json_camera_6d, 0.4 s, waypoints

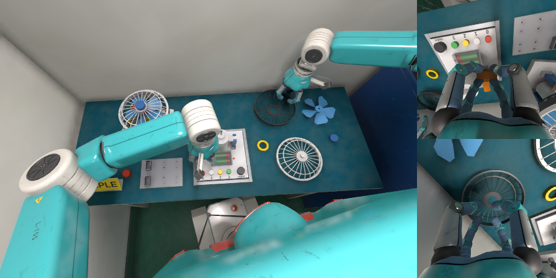R 290 -161 704, 1 38 92, -96 26 -10, 30, tips 0 -22 123, 21 0 123, 0 21 123, -21 0 123. L -13 44 589, 1 37 93, -77 59 -23, 21, tips 0 17 122, 17 0 122, 0 -17 122, -17 0 122. Base. Camera 694, -2 -38 -93
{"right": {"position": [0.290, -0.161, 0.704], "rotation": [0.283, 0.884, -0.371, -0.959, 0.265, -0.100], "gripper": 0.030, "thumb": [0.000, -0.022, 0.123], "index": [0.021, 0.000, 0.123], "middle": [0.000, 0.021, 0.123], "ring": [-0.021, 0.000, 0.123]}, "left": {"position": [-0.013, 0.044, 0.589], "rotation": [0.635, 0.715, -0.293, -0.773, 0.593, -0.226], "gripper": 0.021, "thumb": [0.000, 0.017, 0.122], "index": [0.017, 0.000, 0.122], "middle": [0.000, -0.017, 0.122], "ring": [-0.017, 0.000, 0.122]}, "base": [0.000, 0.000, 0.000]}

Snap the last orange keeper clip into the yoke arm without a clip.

{"right": {"position": [0.290, -0.161, 0.705], "rotation": [0.283, 0.884, -0.372, -0.959, 0.265, -0.100], "gripper": 0.030, "thumb": [0.000, -0.022, 0.123], "index": [0.021, 0.000, 0.123], "middle": [0.000, 0.021, 0.123], "ring": [-0.021, 0.000, 0.123]}, "left": {"position": [0.044, 0.001, 0.556], "rotation": [0.874, 0.448, -0.190, -0.486, 0.812, -0.322], "gripper": 0.006, "thumb": [0.000, -0.004, 0.109], "index": [-0.015, 0.000, 0.099], "middle": [0.000, 0.015, 0.099], "ring": [0.014, 0.000, 0.099]}, "base": [0.000, 0.000, 0.001]}
